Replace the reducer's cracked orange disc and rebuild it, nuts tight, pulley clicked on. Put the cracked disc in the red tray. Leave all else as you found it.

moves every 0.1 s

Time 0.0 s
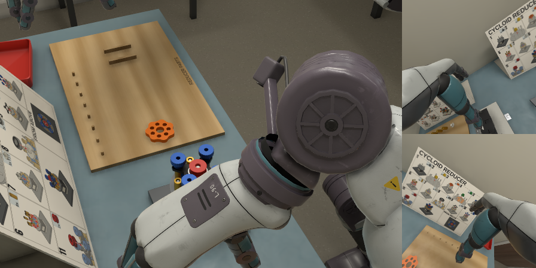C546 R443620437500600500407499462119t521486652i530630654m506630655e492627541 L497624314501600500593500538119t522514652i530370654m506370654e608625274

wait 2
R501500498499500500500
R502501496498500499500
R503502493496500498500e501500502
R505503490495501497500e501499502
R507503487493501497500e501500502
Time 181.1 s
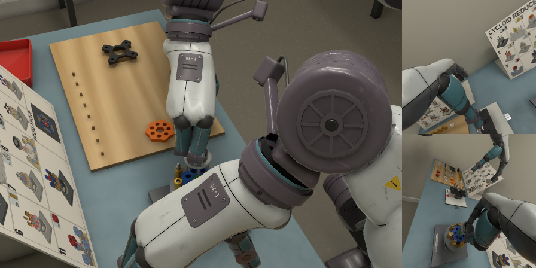C546 R498646380499600491489491401000t524546633i527568636m509556579e487586524 L497624314501600500593500538119t522514652i530370654m506370654e609624274

R497499506
R494499514
R491498523e508504524
R487499530e511505531
R484498536e514508537
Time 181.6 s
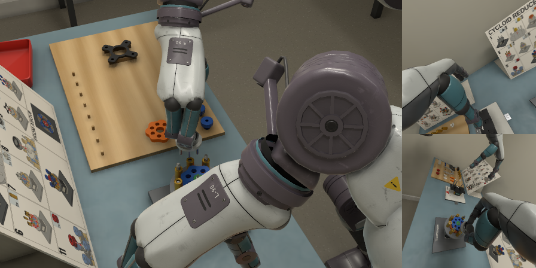C546 R494645390499600491489491401000t524546633i527568636m509556579e490587533 L497624314501600500593500538119t522514652i530370654m506370654e609624274

R481498542e518509542
R480500546e521510543
R479503547e522513542
R480507546e523515541
R480512545501501499500e523516538
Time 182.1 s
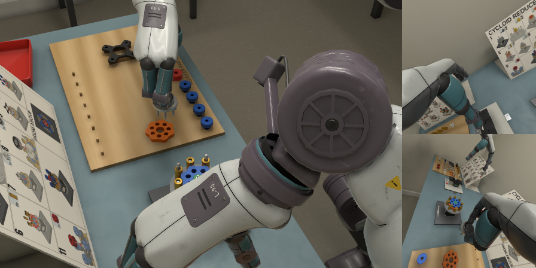C546 R483647414499600491488491401000t524546633i527568636m509556579e500594555 L497624314501600500593500538119t522514652i530370654m506370654e609624274

R481517544e523517535
R480518543e523516532
R480520544e524516530
R480521544e524515528
R481521544e524514525
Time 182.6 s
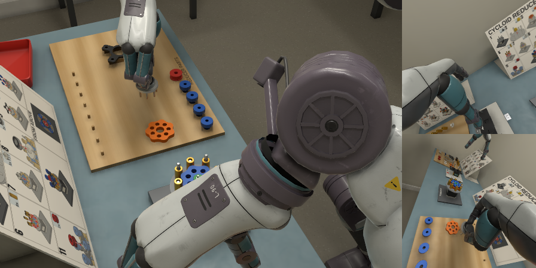C546 R473657437499600491488491401000t524546633i527568636m509556579e513602571 L497624314501600500593500538119t522514652i530370654m506370654e609625274

R482520542500501500500e523512522
R483520538e520510518
R486521531
R491523519
R496523508
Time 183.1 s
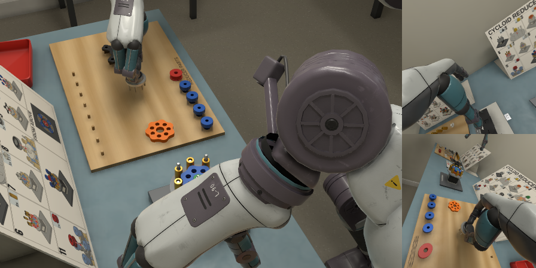C546 R466668452499600491487491401000t524546633i527568636m509556579e522608580 L497624314501600500593500538119t522514652i530370654m506370654e609624274

R499518502
R500512500
R501509500
R500508500t502509496i502492495
Rt501503499i501497499
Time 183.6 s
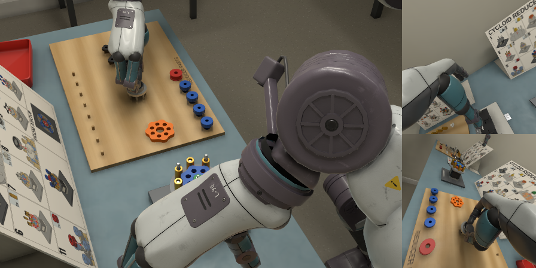C546 R466674452499600491487491401000t524546633i528568636m509556579e522610580 L497624314501600500593500538119t522514652i530370654m506370654e609624274

Rt500499500i500501500
hold
Rt500499500
R500501500t500499500i500501500
Rt500497500i499503500
Rt500492500i498510499m500499504
Rt500490500i498510499m500500507
Ri499506500m500500507
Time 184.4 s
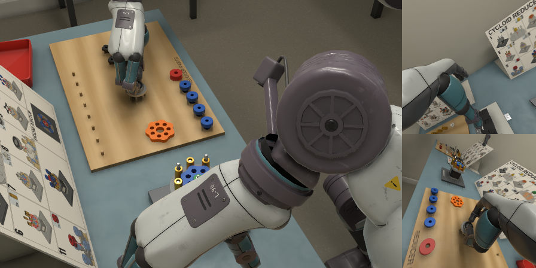C546 R466675452499600491487491401005t524539633i526575635m509555581e522610580 L497624314501600500593500538119t522514652i530370654m506370654e609624274

Rt501498500i500501500m500500507
Ri500499500m500499506
Rm500499505
Rt500501500m500500503
Rm500500502
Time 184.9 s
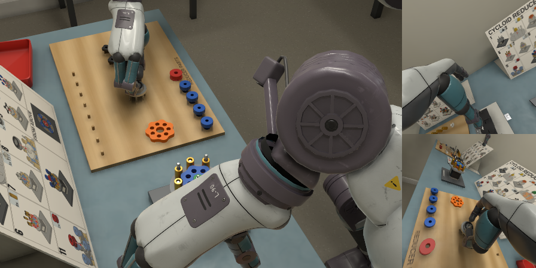C546 R466675452499600491487491401010t525536633i526578635m509554592e522610580 L497624314501600500593500538119t522514652i530370654m506370654e609624274

R500499500t500501500
R500492500t500501500
R501485498500501500500i500499500
R507479487500508500500
R513477475499515500500t500503499i501497499m500500499e496490497
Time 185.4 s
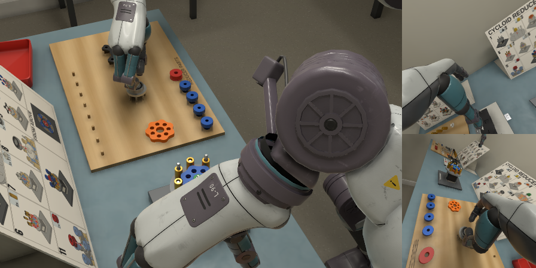C546 R468668449499600491479491403009t525537633i526577635m509554593e522609580 L497624314501600500593499538119t522514652i530370654m506370654e609624274

R518479467499520501500t499501500i500499500m500500501e492488493
R519482465499522501500t500501500i500499500m500500501e487488488
R520485464499522501500t500504499i500496499m500500498e481493483 Le500500500
R520485463499523501500t500501500i500501500m500501500
R521486463499524501500t500501500
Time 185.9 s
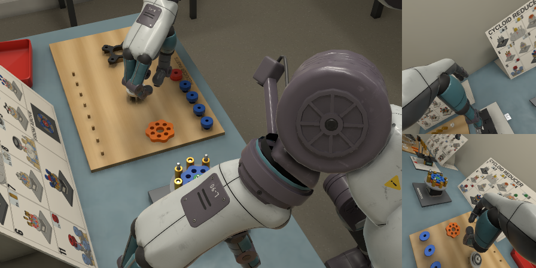C546 R478659431495599491443489418005t524540633i527575635m509555592e514604573 L497624314501600500593499538119t522514652i530370654m506370654e609624274

R521484461499525502500m500500501
R523485458499526502500
R524486456499526502500e454481432
R523490457500526502500e455477421
R522494459501525502500e459478415
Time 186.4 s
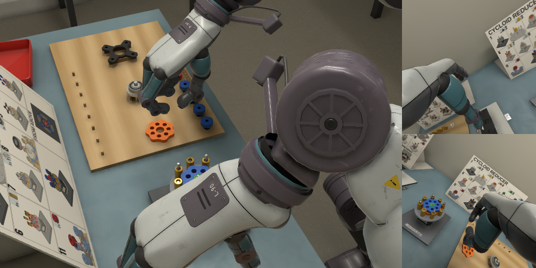C546 R489652410488599492413486453006t524540633i526577635m509554593e493596544 L497624314501600500593499538119t522514652i530370654m506370654e609624274

R522498460501525502500e464483410
R522500461501525502500e471487406
R522502461501525502500e479490403
R522504460502525501500e487494401
R522503458502525501500e494496401
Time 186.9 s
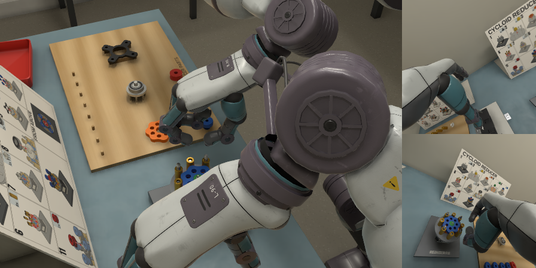C546 R500653390485599498401485495006t524540633i526577635m509554593e481590497 L497624314501600500593499538119t522514652i530370654m506370654e609625274

R522502460502524502500e503490409
R518502469502519502500e509482429
R512501480502513501500e511478453
R506501491e507486477
R501500498500502500500
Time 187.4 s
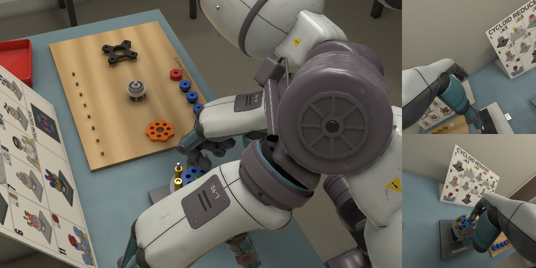C546 R506653378483598503403482519006t524540633i526577635m509554593e484583466 L497624314501600500593499538119t522514652i530370654m506370654e609624274

R500501501
hold
R500502500 Le496504500
R500509500e502496498
R500516500e505486495
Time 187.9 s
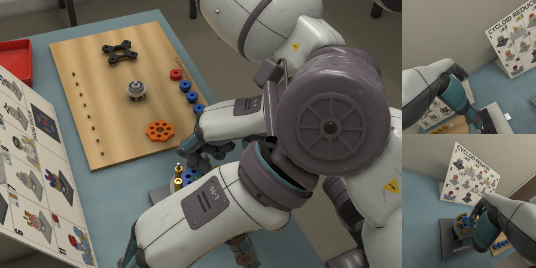C546 R506656378483598503404483520006t524540633i526577635m509554593e484583465 L497624314501600500593499538119t522514652i530370654m506370654e608625274

R500516499e508478492
R502515500e507483492
R501511500e506485494
R500508500501500499500e504489496
R499504501e502494499
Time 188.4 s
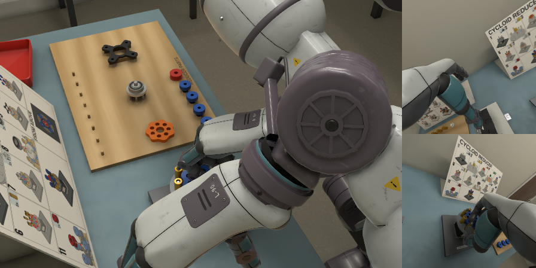C546 R507662378483599504403483520006t524540633i527577635m509554593e487575462 L497624314501600500593499538119t522514652i530370654m506370654e609625274

R500501500
hold
Rt500503501i500498501
Rt500505501i500496501
Rt500505500i500495500
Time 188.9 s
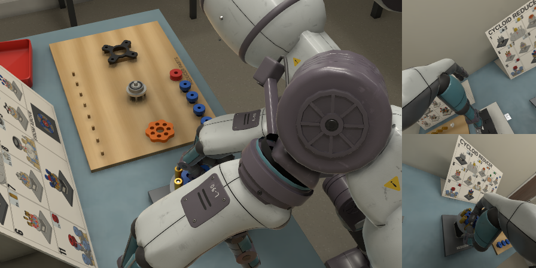C546 R507662378483599504403483520002t524542634i527575636m509554593e487574462 L497624314501600500593500538119t522514652i530370654m506370654e608625274

Rt500499499i501495500
Rt500501499i500498499
Rt501503498i501497498m500500497
Rt501506497i501496497m500499496
Rm500500496
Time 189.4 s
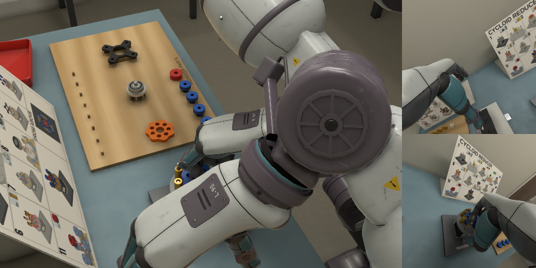C546 R506662378483599504403483520002t524542633i527574635m509554589e487574462 L497624314501600500593500538119t522514652i530370654m506370654e608625274

Ri501495498m500500496
Rm500500496
Rm500500496
Rm500500496
Rm500500496
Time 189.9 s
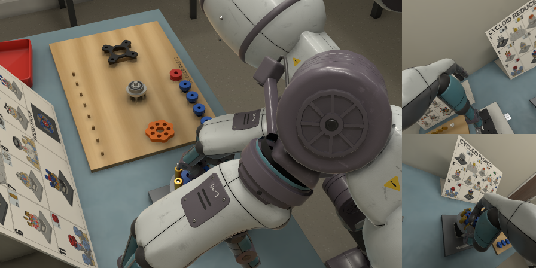C546 R507662378483599504403483520002t524542633i527574635m509554583e487574462 L497624314501600500593500538119t522514652i530370654m506370654e608625274

Rm500500496
Rm500501497
Rm500501498
Rm500501498
Rm500501499
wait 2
Rt501505499
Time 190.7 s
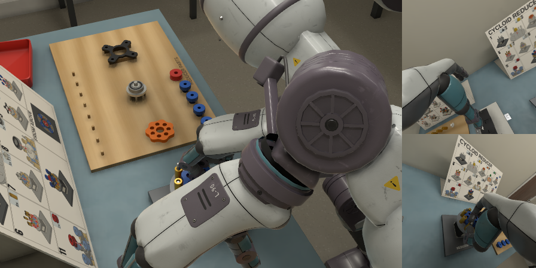C546 R507662378483599504403483520003t524542633i527574635m509556579e487574462 L497624314501600500593500538119t522514652i530370654m506370654e608625274

hold
hold
hold
Rt500505498i501494497
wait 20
Rt501505498
hold
hold
hold
hold
hold
hold
hold
hold
hold
hold
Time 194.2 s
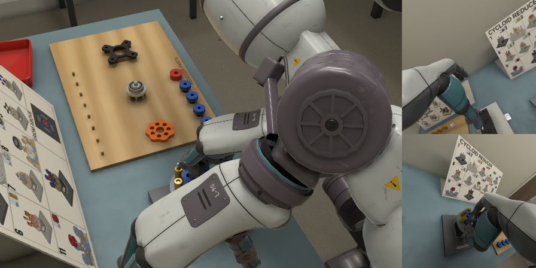C546 R507662378483599504403483520002t524543633i527574635m509556579e487574462 L497624314501600500593500538119t522514652i530370654m506370654e608625274

R500497500e503491500
R500493500e505485501
R500490500e507481501
R499490500t500505497i500497499e507482501
R499490500t500505498e506484502
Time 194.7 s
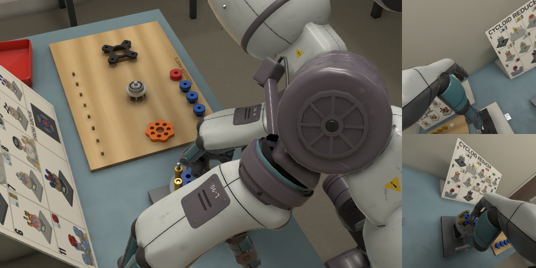C546 R507659378483599504403483519000t524543633i527571634m509556579e490567462 L497624314501600500593500538119t522514652i530370654m506370654e608625274

R499490500e503491503
R499487500e502493505
R499483500t501506498i501496499e503491506
R500484500
R500486500
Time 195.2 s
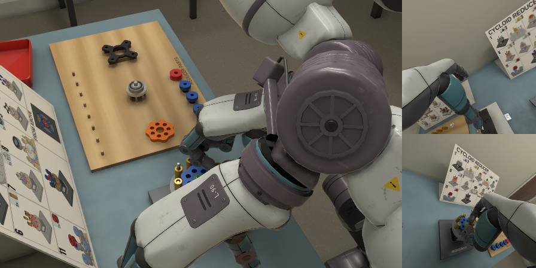C546 R507652378483599504403483519000t524544633i527572635m509556579e492563464 L497624314501600500593499538119t522514652i530370654m506370654e608625274

R500491500
hold
Ri500495498
hold
R499500501
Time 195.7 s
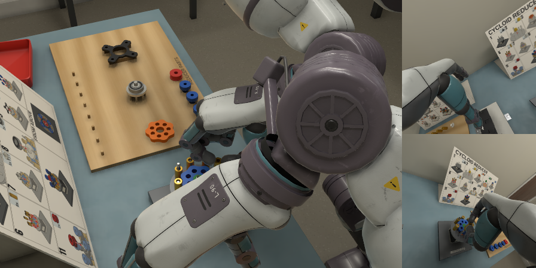C546 R507650378483599504403483519000t524544633i527572635m509556579e492562465 L497624314501600500593499538119t522514652i530370654m506370654e608625274

R495500506500496500500
R490500512500492500500
R483499521499488500500e494500543
R477498528499485500500e495499558
R472498534499480500500e496503577
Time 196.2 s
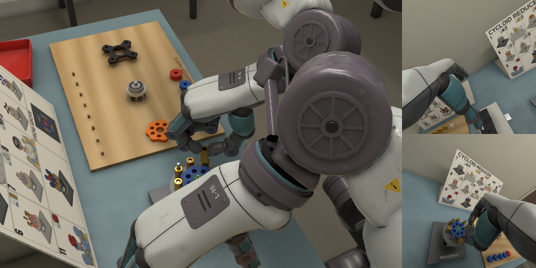C546 R500649386483599501402483504000t524544633i527571635m509556579e490561481 L497624314501600500593500538119t522514652i530370654m506370654e609625274

R469498538499477500500e500510589
R467499540499476500500e508510595
R467499541499476499500e516513596
R467502541499476499500e521521595
R466505541499476500500e524532591
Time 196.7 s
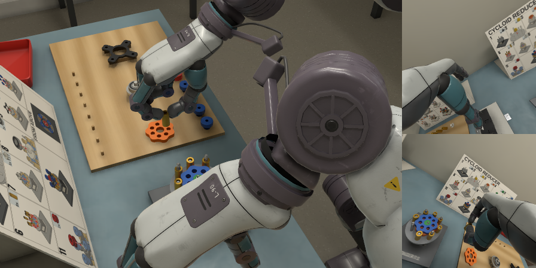C546 R483649405484599494409483463000t524544633i527571635m509556579e494567527 L497624314500600500593500538119t522514652i530370654m506370654e609625274

R465511541499475500500e528538585
R464516541499475499500e530546579
R465518540499475499500e529555567
R466519539499476499500e529544555
R468518537498478500500e527528540
